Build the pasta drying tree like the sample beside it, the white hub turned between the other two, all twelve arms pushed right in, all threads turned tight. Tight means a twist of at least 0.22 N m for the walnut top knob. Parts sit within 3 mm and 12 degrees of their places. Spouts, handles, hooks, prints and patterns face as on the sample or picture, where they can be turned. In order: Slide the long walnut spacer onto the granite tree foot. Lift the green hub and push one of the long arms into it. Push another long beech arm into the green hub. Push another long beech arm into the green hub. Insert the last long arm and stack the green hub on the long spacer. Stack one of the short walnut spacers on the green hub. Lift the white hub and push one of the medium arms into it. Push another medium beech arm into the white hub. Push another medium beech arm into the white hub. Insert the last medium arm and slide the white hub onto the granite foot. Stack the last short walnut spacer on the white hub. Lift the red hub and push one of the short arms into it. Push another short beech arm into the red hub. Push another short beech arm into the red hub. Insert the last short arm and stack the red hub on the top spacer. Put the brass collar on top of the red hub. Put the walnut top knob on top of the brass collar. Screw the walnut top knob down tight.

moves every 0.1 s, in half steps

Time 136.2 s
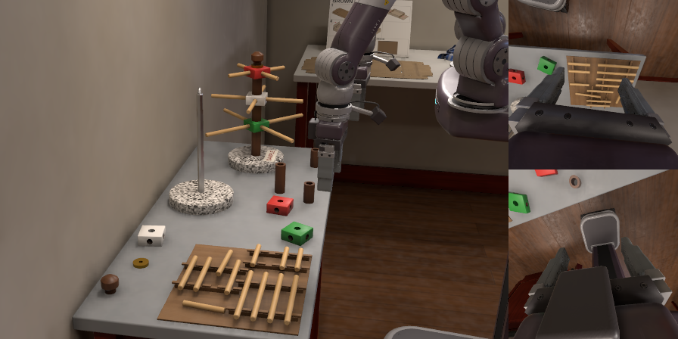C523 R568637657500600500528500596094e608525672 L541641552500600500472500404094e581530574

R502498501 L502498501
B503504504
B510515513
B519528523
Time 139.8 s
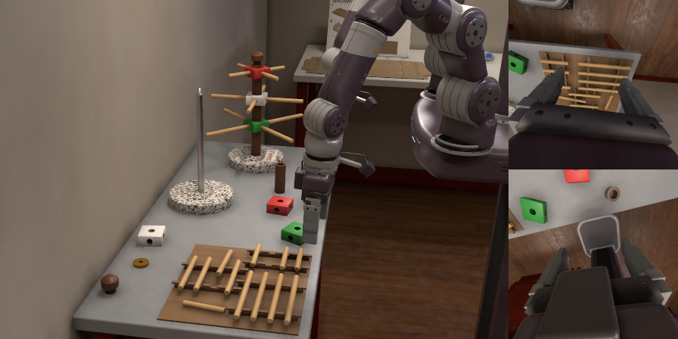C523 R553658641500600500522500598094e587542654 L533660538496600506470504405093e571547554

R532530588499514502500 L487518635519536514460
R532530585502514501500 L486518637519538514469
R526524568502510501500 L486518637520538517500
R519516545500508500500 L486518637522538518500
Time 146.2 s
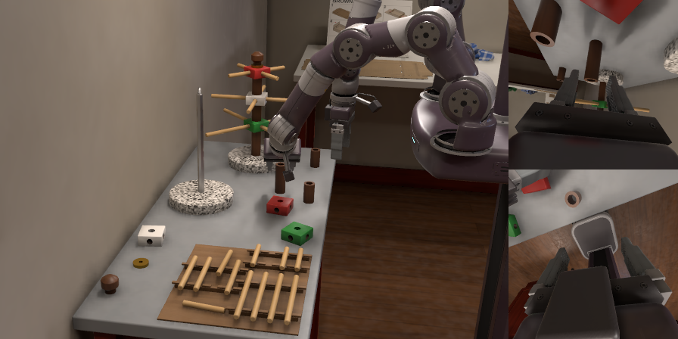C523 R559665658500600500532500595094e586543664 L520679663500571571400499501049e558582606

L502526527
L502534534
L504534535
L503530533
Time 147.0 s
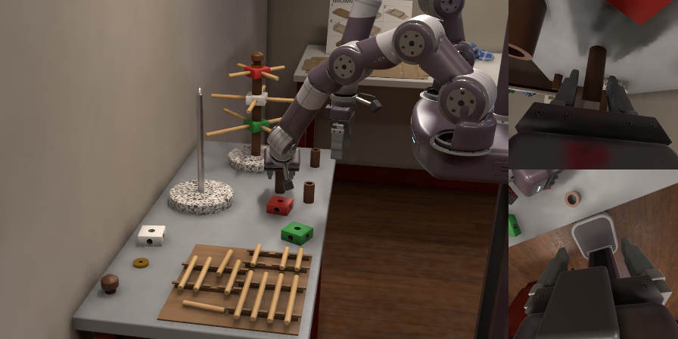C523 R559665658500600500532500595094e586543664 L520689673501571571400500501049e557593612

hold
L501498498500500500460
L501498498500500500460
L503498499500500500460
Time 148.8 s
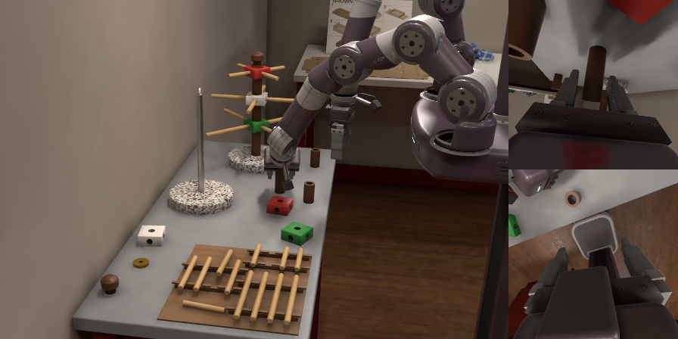C523 R559665658500600500532500595094e586543664 L520689674501571571400499501049e557593612

hold
L501494494
L501484484
L502470471
L503458457
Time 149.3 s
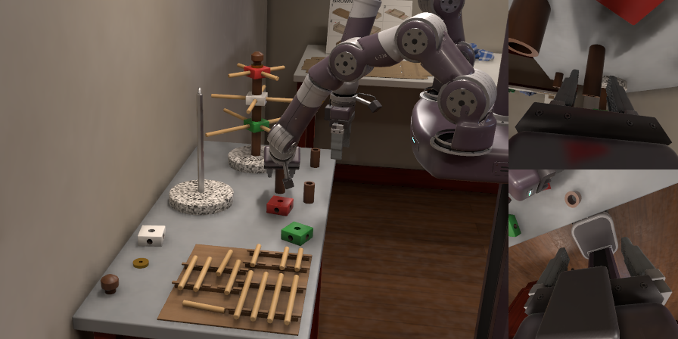C523 R559665658500600500532500595094e586543664 L520686670500571571400499501049e557590610

L501454456
L502464466
L501478479
hold
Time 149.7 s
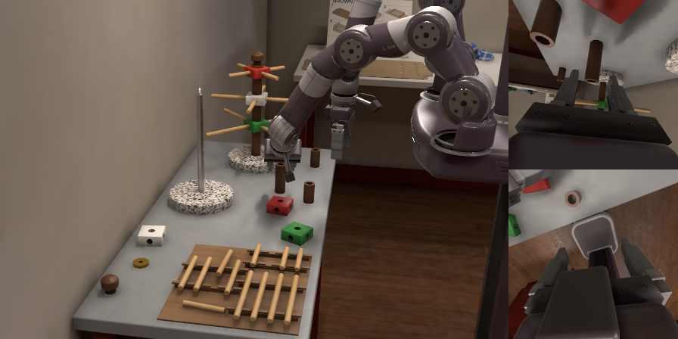C523 R559665658500600500532500595094e586543664 L520678663500571571400499501049e558582605

hold
hold
L503506507
L502514515
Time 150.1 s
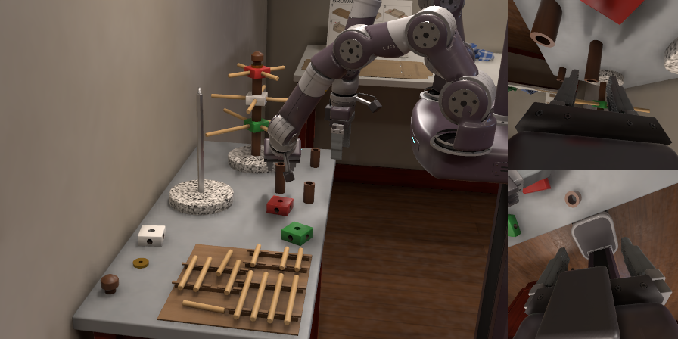C523 R559665658500600500532500595094e586543664 L520679663501571571400499501049e558583606

L502524527
L501532536
L501534536
L503530530
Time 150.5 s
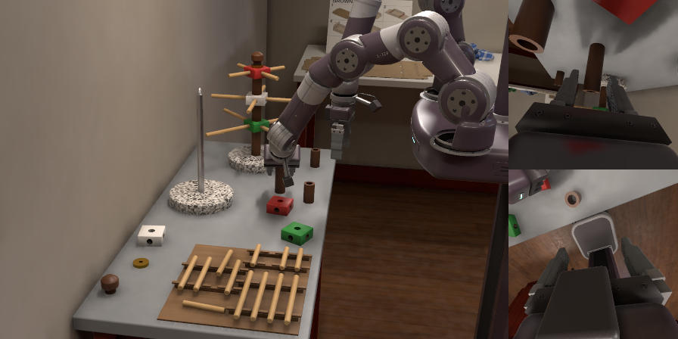C523 R559665658500600500532500595094e586543664 L520686670501571571400500502049e557590610

L504520521
L502512513
L501504506
hold
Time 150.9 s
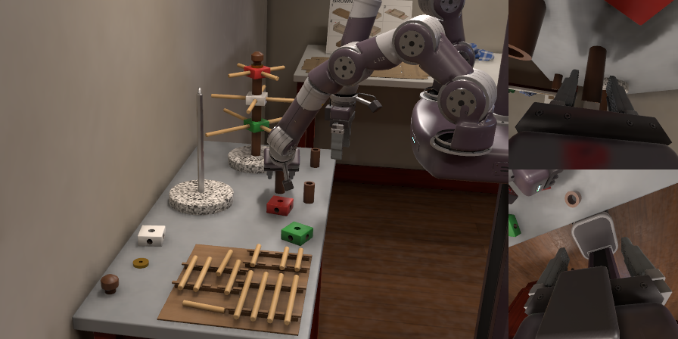C523 R559665658500600500532500595094e586543664 L520689674501571571400500502049e557594612

hold
L503498499499500502460
L503498499499500502460
L501498498500500500460
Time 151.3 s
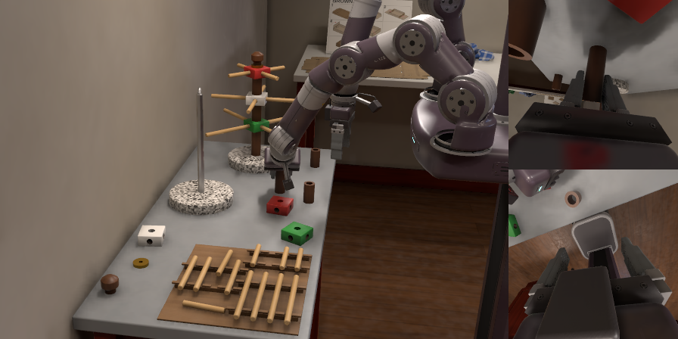C523 R559665658500600500532500595094e586543664 L521689674500571570400499501032e558593612

L501498498500500500490
L500498500500500500490
L502498501500500500490
hold
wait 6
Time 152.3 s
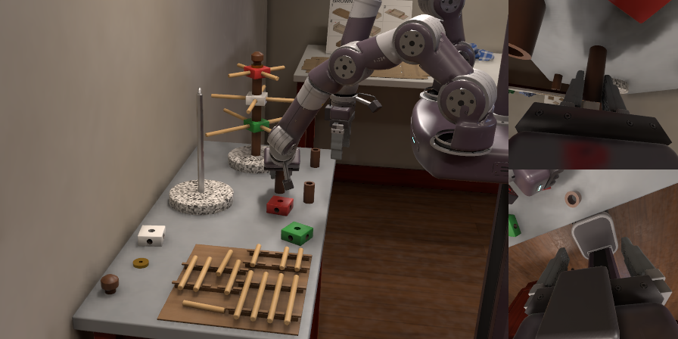C523 R559665658500600500532500595094e586543664 L520689674500571570400499501032e557593612

L501498498500500500517
hold
hold
hold
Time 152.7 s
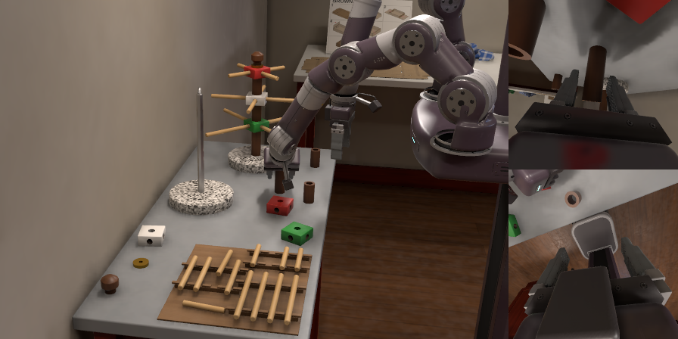C523 R559665658500600500532500595094e586543664 L520689674501571570400499501049e557593612

L501494494
L502484485
L502470473
Re501500498 L502456459e499454476
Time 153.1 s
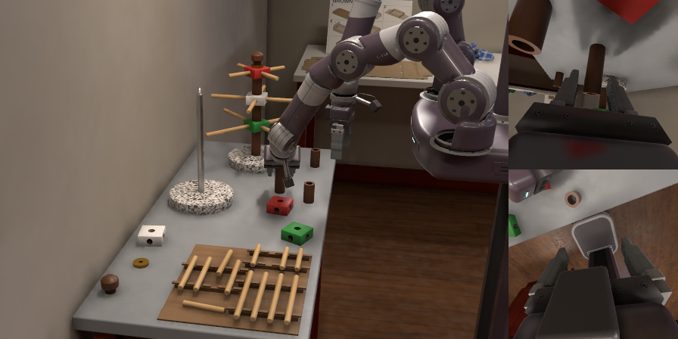C523 R559665658500600500532500595094e586543664 L520685669500571570400499501049e558590610

L501454456e500454474
Re497500501 L500464465e501466479
L501480479e499482486
L503492492e500494493
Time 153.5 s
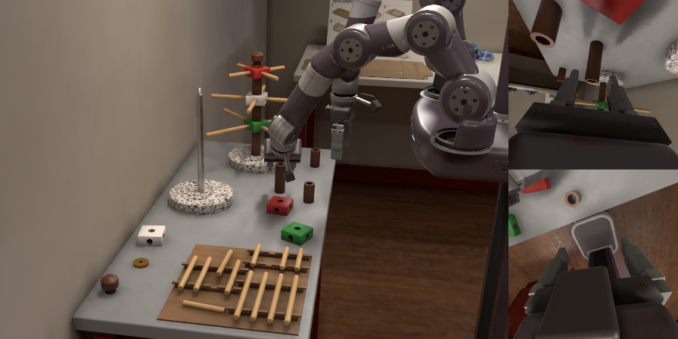C523 R559665658500600500532500595094e586543664 L520678663500571571400499501049e558582606

L501496498e499500497
Le498502499
hold
L502502504
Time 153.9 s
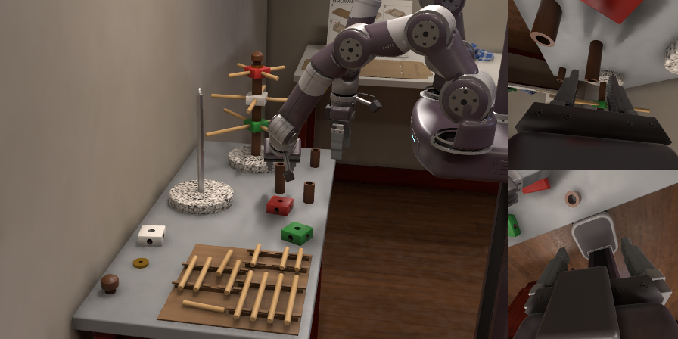C523 R559665658500600500532500595094e586543664 L520678663501571571400499501049e558582605

L504508509
L503518518
L501526529
L501532533
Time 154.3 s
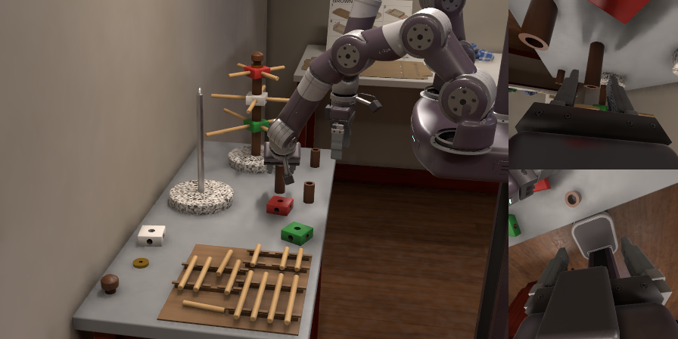C523 R559665658500600500532500595094e586543664 L520683668501571570400499502049e558586608

L500530531
L501522524
L502514515
L502506508
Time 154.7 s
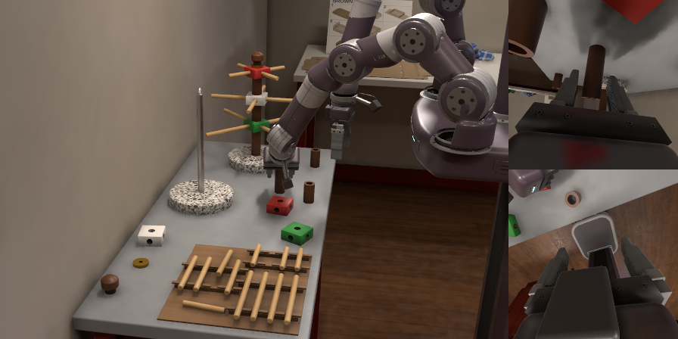C523 R559665658500600500532500595094e586543664 L520688673501571570400499502049e557592612

hold
hold
L501498498502500501460
L503500499500500500460
